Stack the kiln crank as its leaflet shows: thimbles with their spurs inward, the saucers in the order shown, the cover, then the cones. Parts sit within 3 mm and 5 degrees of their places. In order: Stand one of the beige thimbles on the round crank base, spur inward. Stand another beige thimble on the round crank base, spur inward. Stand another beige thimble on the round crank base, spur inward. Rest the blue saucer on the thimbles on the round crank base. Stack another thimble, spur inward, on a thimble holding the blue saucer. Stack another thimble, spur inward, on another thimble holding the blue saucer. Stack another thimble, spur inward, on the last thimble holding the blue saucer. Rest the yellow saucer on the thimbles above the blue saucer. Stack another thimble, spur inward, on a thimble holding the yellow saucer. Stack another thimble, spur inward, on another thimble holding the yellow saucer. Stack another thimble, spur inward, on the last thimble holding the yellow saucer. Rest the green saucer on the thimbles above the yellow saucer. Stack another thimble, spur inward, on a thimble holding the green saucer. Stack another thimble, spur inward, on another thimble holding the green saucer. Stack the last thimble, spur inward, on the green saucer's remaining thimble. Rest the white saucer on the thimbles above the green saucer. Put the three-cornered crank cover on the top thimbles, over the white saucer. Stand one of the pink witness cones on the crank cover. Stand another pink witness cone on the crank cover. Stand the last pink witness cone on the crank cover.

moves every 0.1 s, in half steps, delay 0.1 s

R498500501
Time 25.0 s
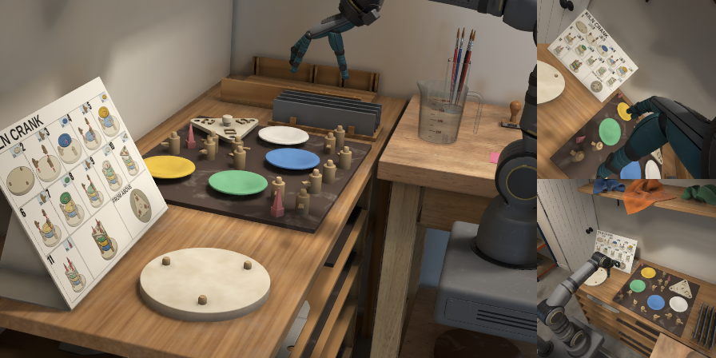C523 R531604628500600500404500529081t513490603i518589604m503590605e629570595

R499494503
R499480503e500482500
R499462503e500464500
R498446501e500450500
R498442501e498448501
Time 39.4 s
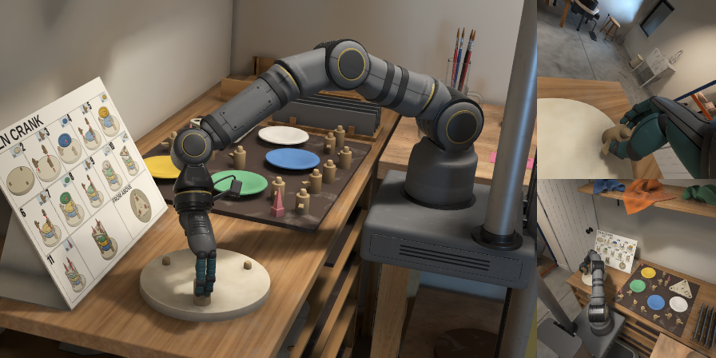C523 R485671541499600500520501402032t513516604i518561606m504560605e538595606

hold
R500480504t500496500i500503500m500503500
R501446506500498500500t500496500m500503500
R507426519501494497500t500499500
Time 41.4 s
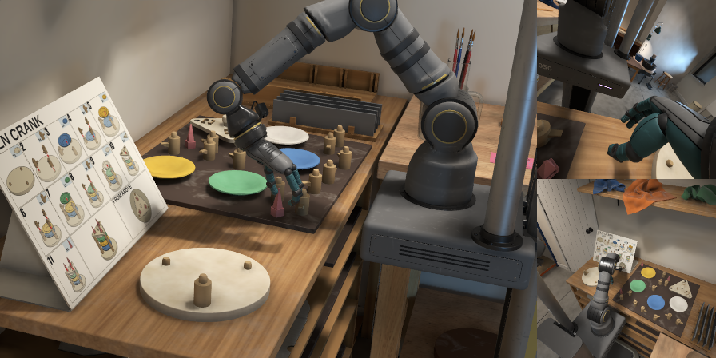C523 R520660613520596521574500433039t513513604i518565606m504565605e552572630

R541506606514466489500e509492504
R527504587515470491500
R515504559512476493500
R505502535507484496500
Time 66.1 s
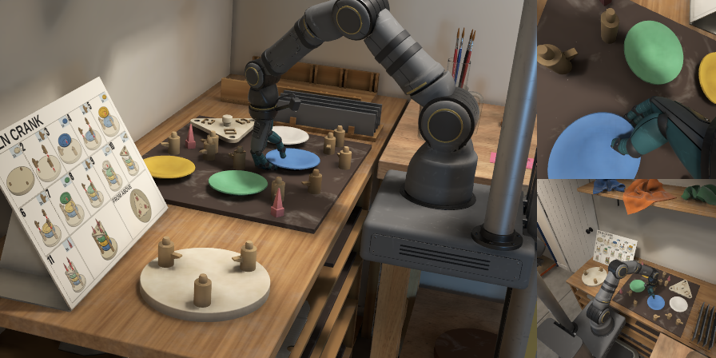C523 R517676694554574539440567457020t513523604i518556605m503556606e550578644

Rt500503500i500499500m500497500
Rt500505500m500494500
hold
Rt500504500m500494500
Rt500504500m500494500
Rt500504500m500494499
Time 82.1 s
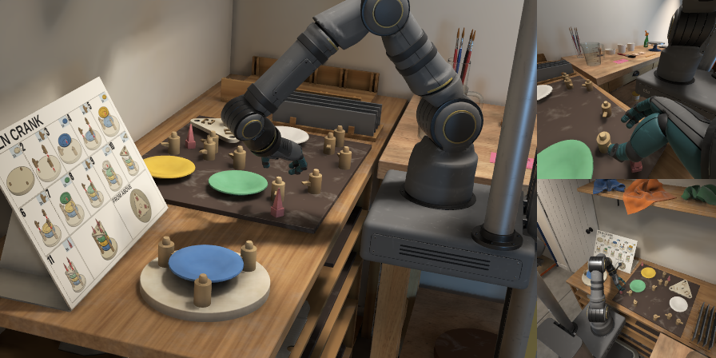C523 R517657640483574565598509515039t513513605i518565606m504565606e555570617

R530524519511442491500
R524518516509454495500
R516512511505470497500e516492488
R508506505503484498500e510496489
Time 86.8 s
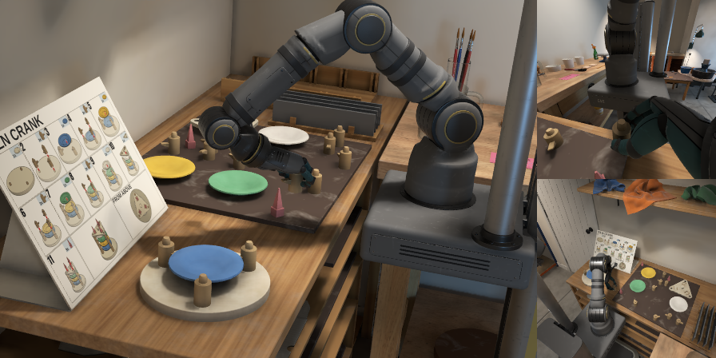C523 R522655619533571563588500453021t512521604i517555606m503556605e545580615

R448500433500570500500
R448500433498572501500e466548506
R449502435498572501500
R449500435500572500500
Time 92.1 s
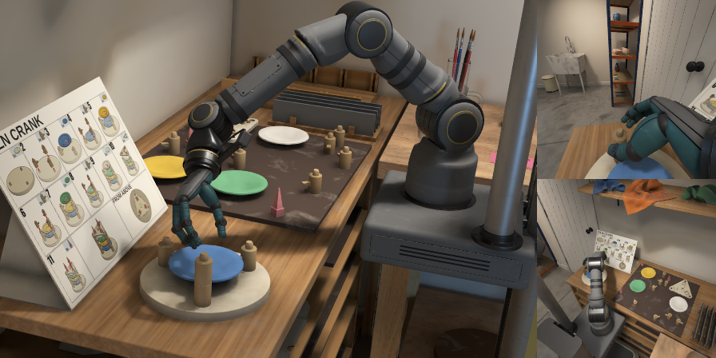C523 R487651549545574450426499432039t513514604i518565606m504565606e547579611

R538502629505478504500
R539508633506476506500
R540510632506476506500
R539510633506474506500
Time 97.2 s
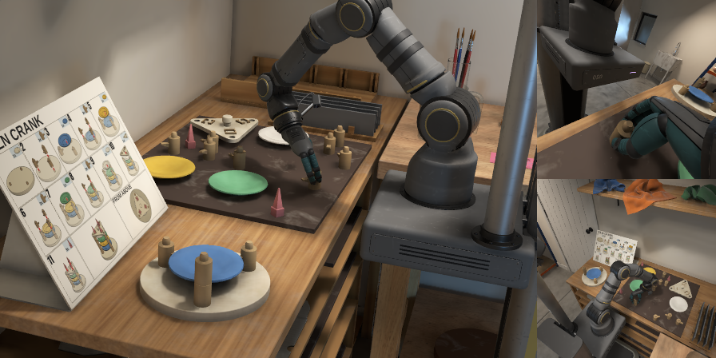C523 R537668665541591504511500401021t513523604i517556605m503557605e554575646

R483426449500498500500
R472452419
R460476396499498498500
R456490381499498498500
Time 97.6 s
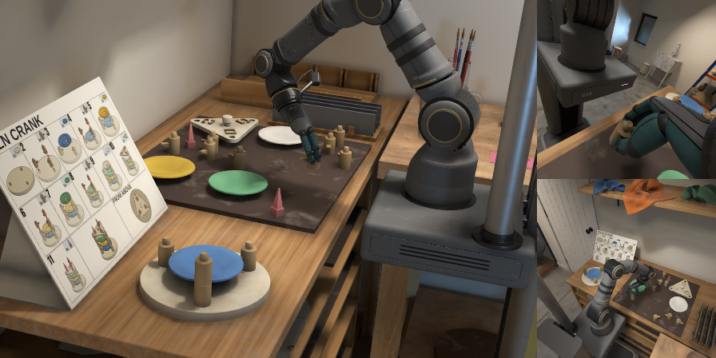C523 R533657655540591505512501401021t513523604i517556605m503557605e559569639

R453496376
R454498374500498500500
R454498374498498501500
R454498374498496501500e484506458
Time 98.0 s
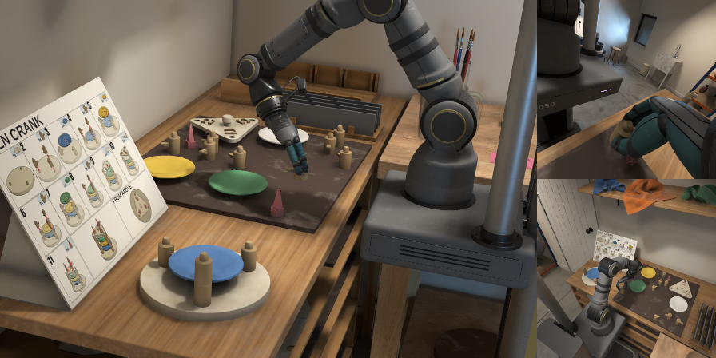C523 R526656636541591506513501401021t513523604i517556605m503557605e559568634

R452498375
R452498375
R453498376498498501500
R455498375
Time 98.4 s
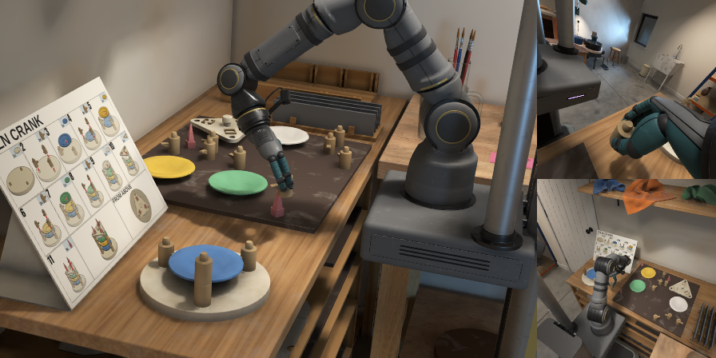C523 R517655610541591507515501401021t513523604i517556605m503557605e554570626

R454498374498498501500
R455498375498498501500
R455498380498498501500
R459498389498498501500
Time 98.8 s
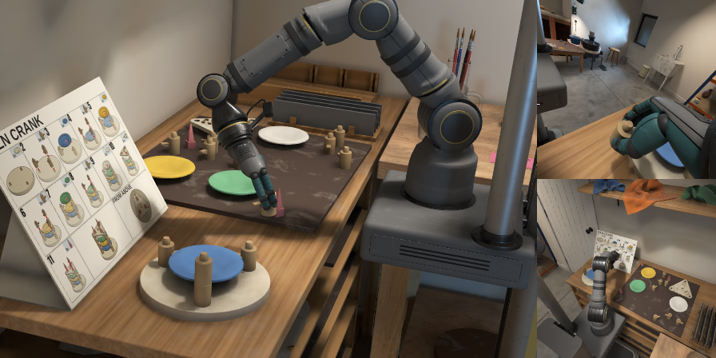C523 R510655591541591507517500401021t513523604i517556605m503557605e550574621

R467498415
R476498442
R486498473500500500500
hold
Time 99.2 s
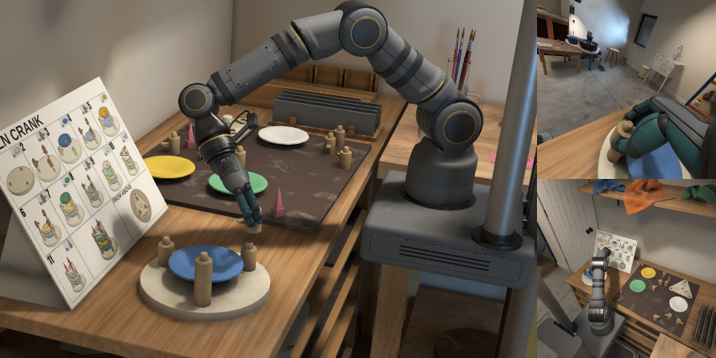C523 R504655573541591508518500402021t513523604i517556605m503557605e545580614

R498500501
R501500502498500501500t500513496
hold
hold
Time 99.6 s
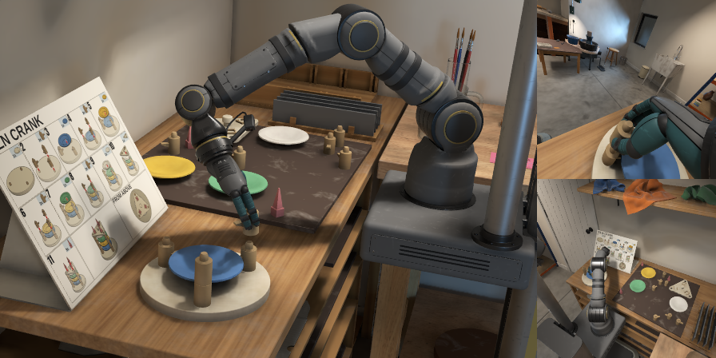C523 R503655572541591508518500402021t513523604i517556605m503557605e545581614

R499498503
hold
hold
hold
R500508504497502507500
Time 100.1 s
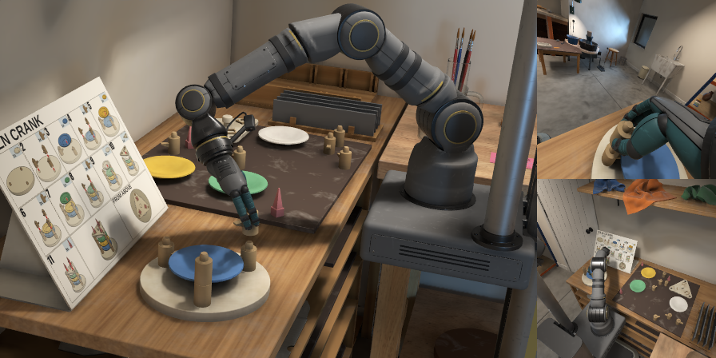C523 R503655572541591507518500402021t512523604i517556605m503557605e545581614

R501518506496504512500e511486498
R502526508496502512500
R503526505
R502526503499500503500
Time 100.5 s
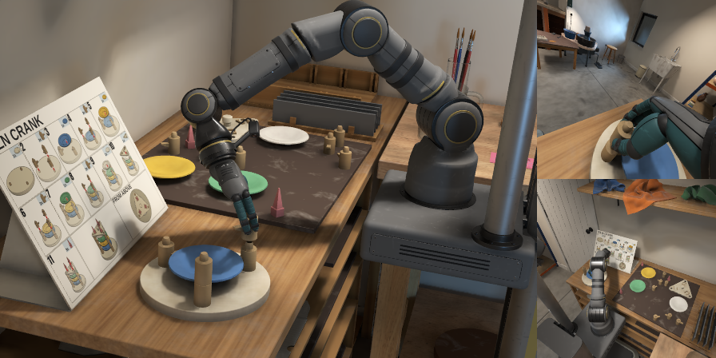C523 R503658573535593505517499401021t512523604i517556605m503557605e546579614

R501522502
R501518502
R501512502
R499508503
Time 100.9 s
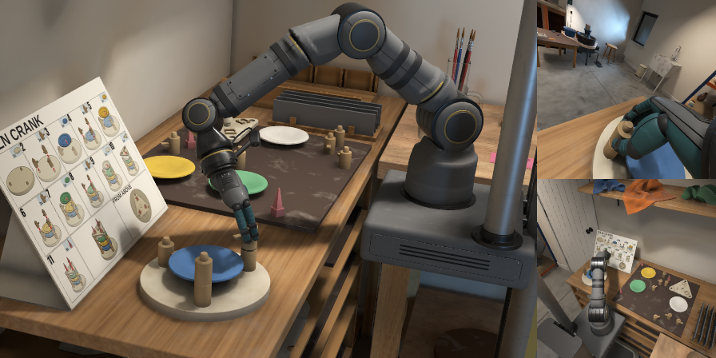C523 R503662573535594505517499401021t512523604i517556605m503557605e545580614

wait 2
Rt501510498i500493499m500496499
Rt500503500i500498500m500499500
Rt500499500i500501500m500501500
Rt500499500m500501500
Rt500498500i500502500m500502500
Rt500498500i500502500m500503500
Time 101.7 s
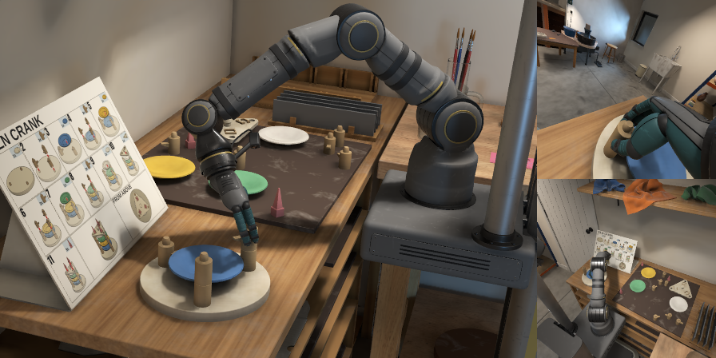C523 R503663573535594505517499401025t512521604i518558605m503559605e544581614

Rt500498500i500502500
Rm500501500
Rt500498500i500502500m500501500
Ri500502500
R500492500t500497500i500503500m500502500
R499464503500502500500t501496500i500504500m500504500
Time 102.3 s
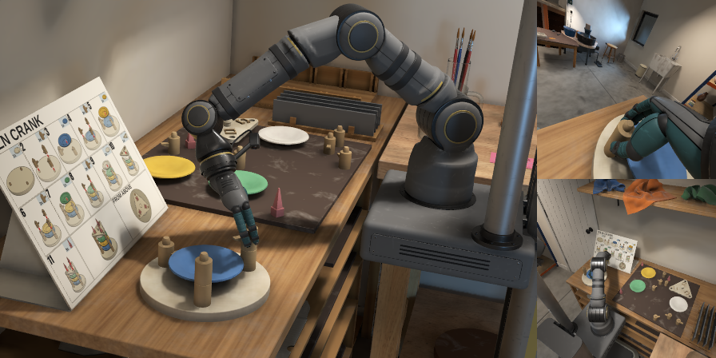C523 R503663573535594505517499401031t512518604i518561605m503562605e544581614

R495434508500504500500
R481426523501514502500
R468438543500524504500t500498500i500501500
R454466570500538507500
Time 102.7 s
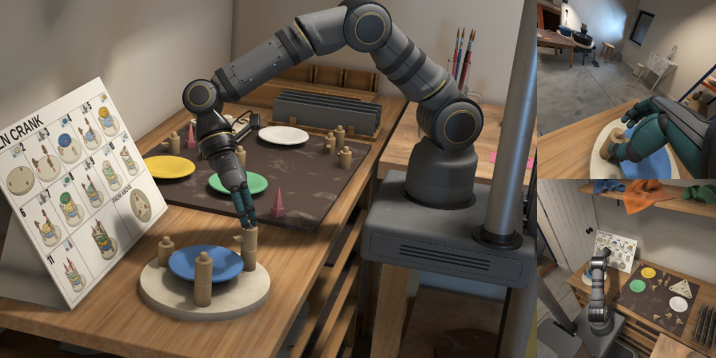C523 R501653575534594504512499401038t513515604i518565605m503565605e547577615

R451488593499548510500
R458504612501554509500
R470508624501556509500
R478508630503556510500
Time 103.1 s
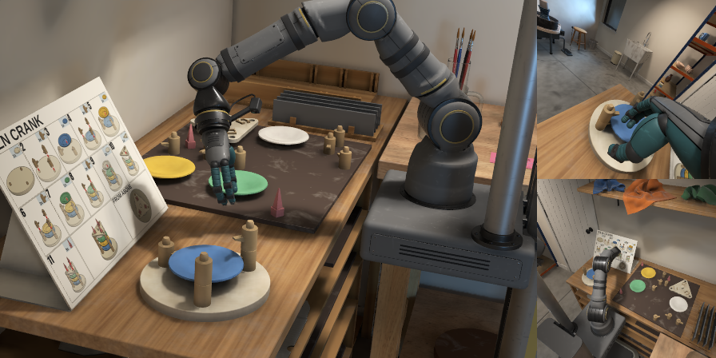C523 R493651591529596494483499401039t513513604i518565605m503565605e550573622

R483508634503556510500
R485508633505556509500
R485508633505556509500e524486525
R485508633505556509500
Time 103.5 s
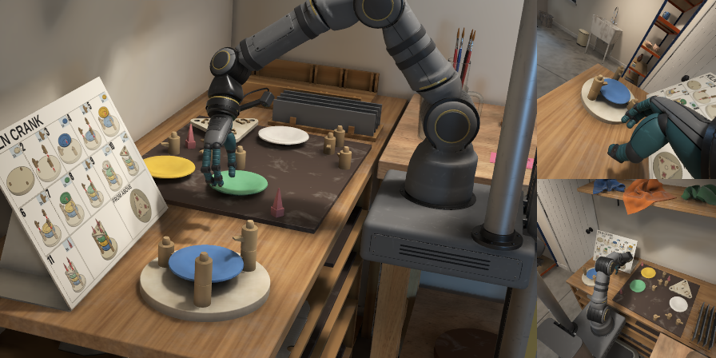C523 R489653617519597487446499416039t513513604i518565605m503565605e557568630

R485508633508556509500
R485508630509556506500
R485508630509556506500
R484508631509556506500
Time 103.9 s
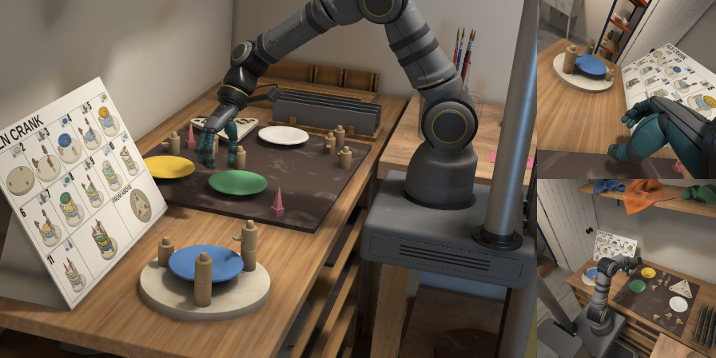C523 R486655637511598486423499436039t513513604i518565605m503565605e559568634

R484508631510556505500
R484508631509556504500
R485510630511556503500
R484510629511556503500
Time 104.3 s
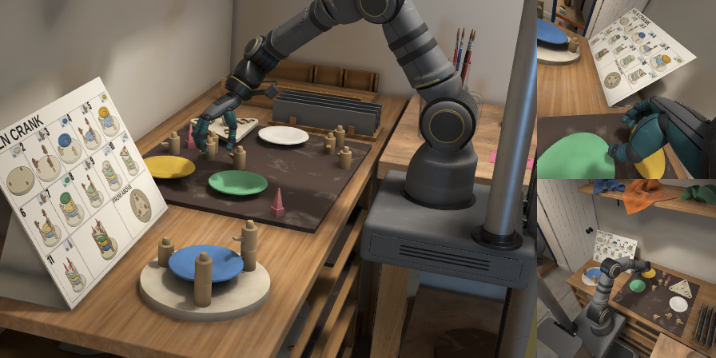C523 R483656661504599489406500465039t513513604i518565605m503565605e559569638

R483508630511556503500
R482508628510556501500e473526517
R483510630510556501500e467532515
R483510623512552500500
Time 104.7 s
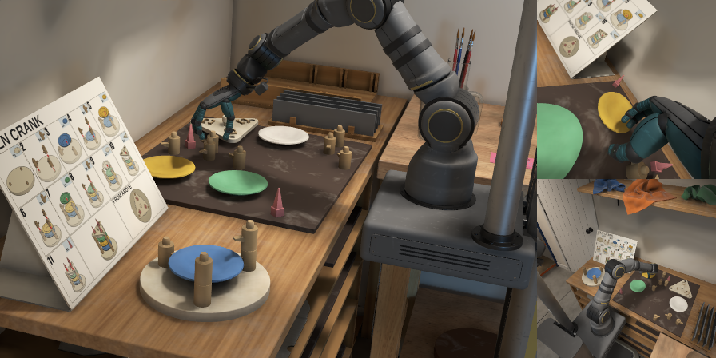C523 R480658687500600495400500504039t513513604i518565605m503565605e554574643

R484508613511548498500
R486506585509538499500
R489504558504526500500
R494502529503514501500
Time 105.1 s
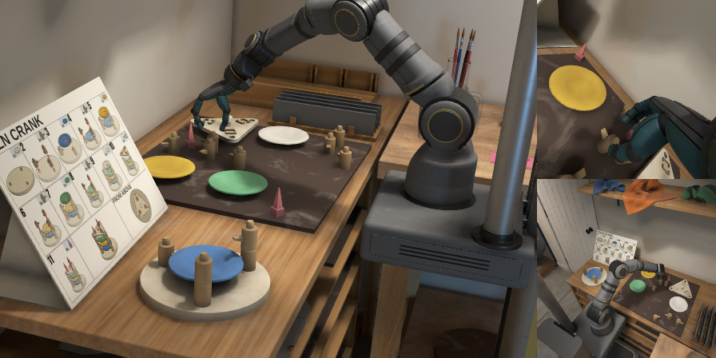C523 R478659703500600499404500527039t513513604i518565605m503565605e550578645

hold
hold
R500498500
hold
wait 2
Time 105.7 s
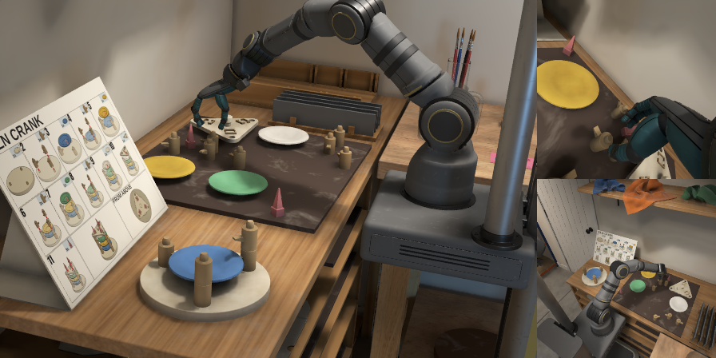C523 R477659705500600500405500531039t513513604i518565605m503565605e548580645

R500524500500498500500
R500548500
R501568502500498500500
R500568500500498500500
R502554499
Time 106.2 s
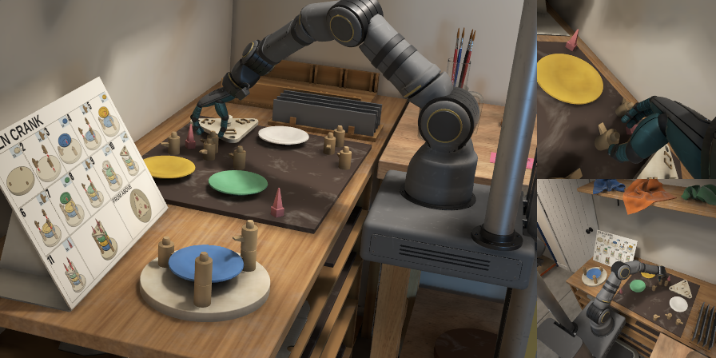C523 R477666705500600500405500530039t513513604i518565605m503565605e547582647

R500536500
R501518502
hold
hold
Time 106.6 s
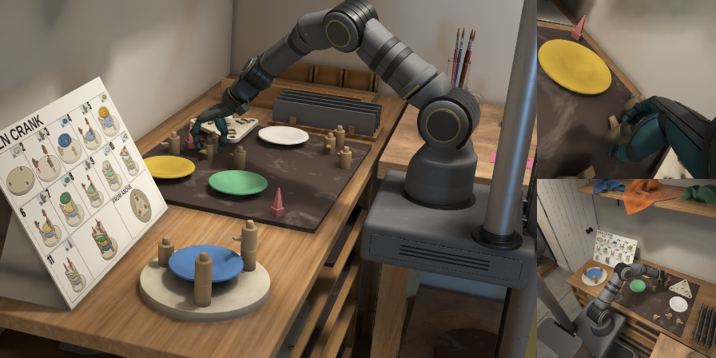C523 R477674705500600500404500529039t513513604i518565605m503565605e546586650

Rt500503500i500498500m500498500
Rt500508500i500492500m500492500
Rt500512500i500488500m500489500
Rt500511500i500488500m500489500
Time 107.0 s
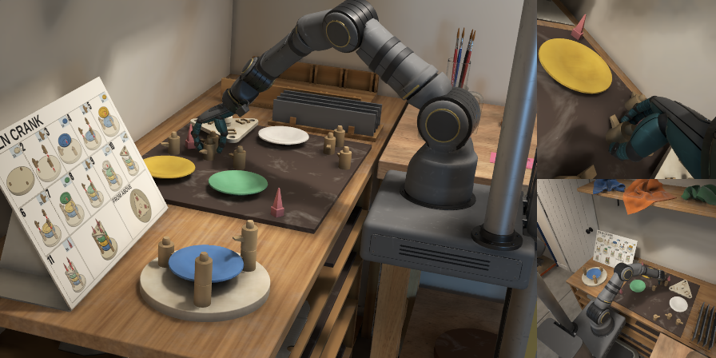C523 R477674705500600500404500529026t513520604i518558605m503559605e546586650

Rt500509500i500495500m500495500
Rt500502499i500498499m500500499
R500500500t501508498i499494498m500499499
Rt501514495i499490496m500496498
Rt501516495
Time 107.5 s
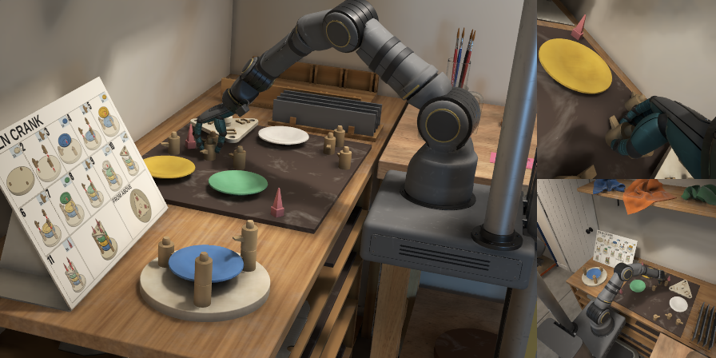C523 R477674705500600500404500529022t513521605i518556606m503557605e546586650

Rt501516495i500488496m501494498
hold
Ri499488497
hold
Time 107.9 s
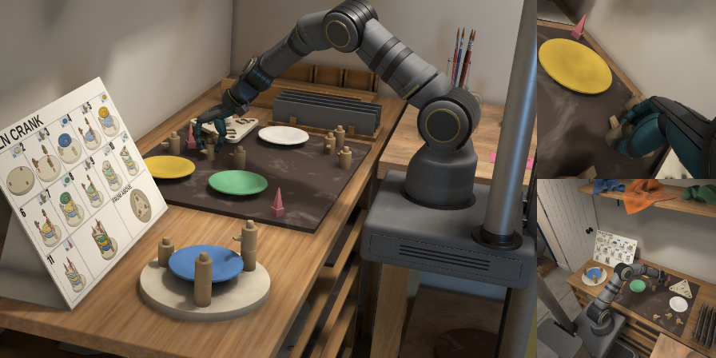C523 R477674705500600500404500529021t512522604i519555605m504556605e546586650

hold
R500476500
R502450499
R500422493500498500500
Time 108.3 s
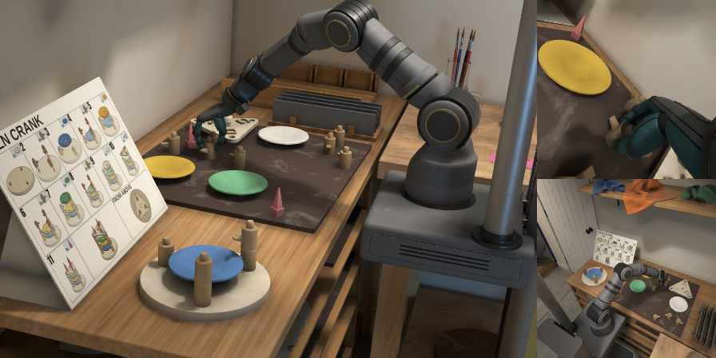C523 R477672705500600500404500529021t512522604i518555605m504556605e546585650

R499410482500494500500
R496422455500484500500e520460464
R494444424500472500500e522462463
R491470393499460498500e522464463
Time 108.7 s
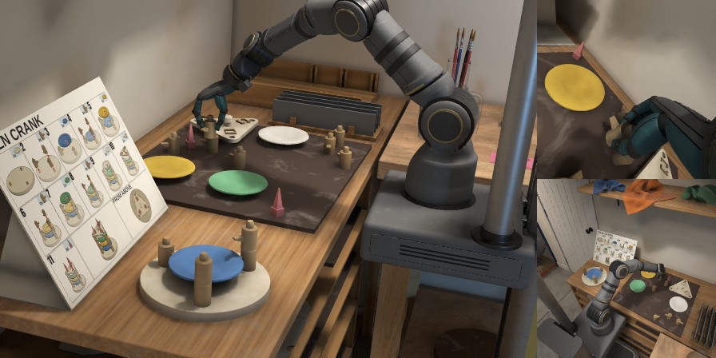C523 R477658700500600500403500523021t512522604i518555605m504556605e550579645

R491486377499454498500e523468468
R490496368499450498500t503516496e522472470
R491498365500450500500e518476472
R491498365498450501500e516480472
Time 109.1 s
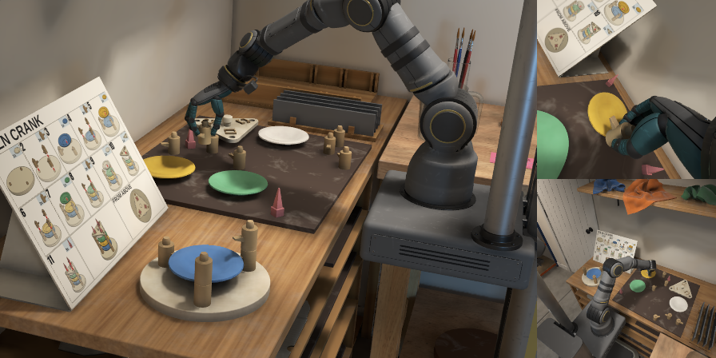C523 R475656679500600501400500496021t513522604i518555605m504556605e554573639

R491498365498450501500
R489498366499450498500
R489498366499450498500
R489498366499450498500
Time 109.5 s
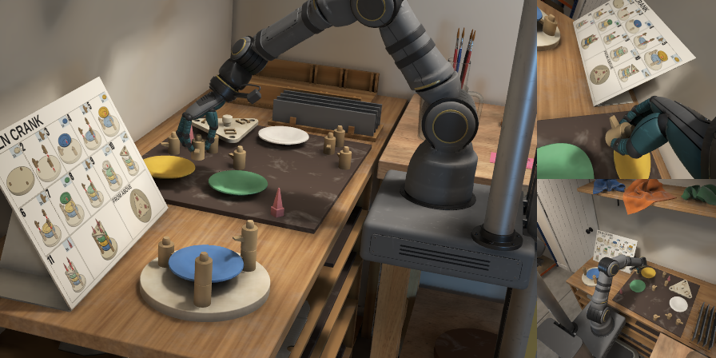C523 R473655654500600501406500465021t513522604i518555605m504556605e556569634

R491498365498450501500
R491498365498450501500
R489498366500450500500
R490498368500450500500
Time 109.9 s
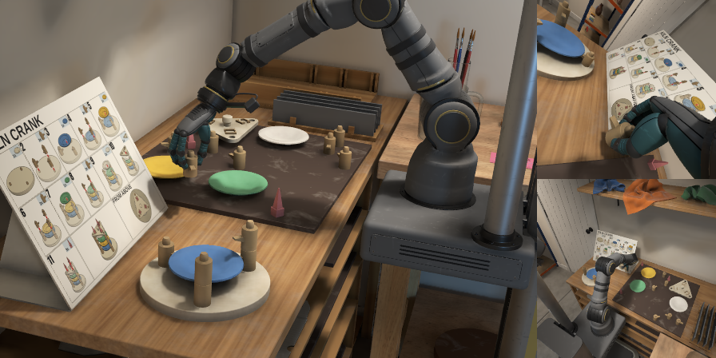C523 R472655630500600500421500438021t513522604i518555605m504556605e556569630

R490498368500450500500
R492496367498450501500
R491496365497450499500e470526462
R489496366500450500500e467532457
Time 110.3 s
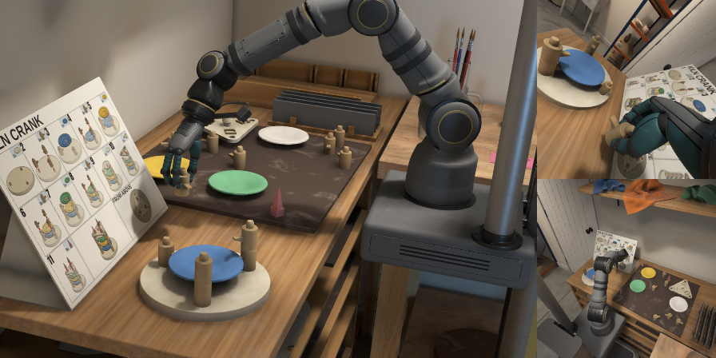C523 R470655606499600500444500417021t513522604i518555605m504556605e552572625

R490498368500452500500e464540456
R491498372500454500500t501516495e464546459
R492498383498456501500e465548461
R494498408498466501500
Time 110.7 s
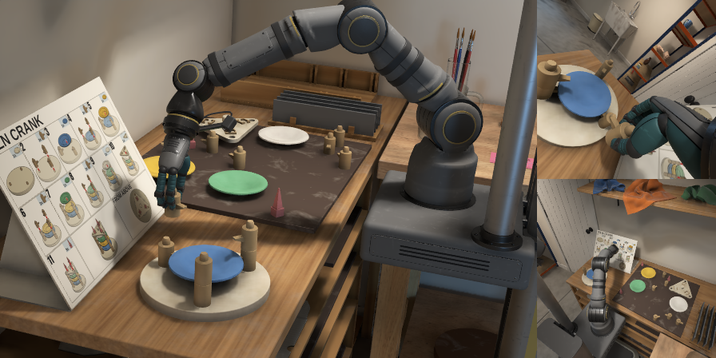C523 R468655583500600501471501404021t513522604i518555605m504556605e546578617

R496498439498476501500
R499498471
hold
hold
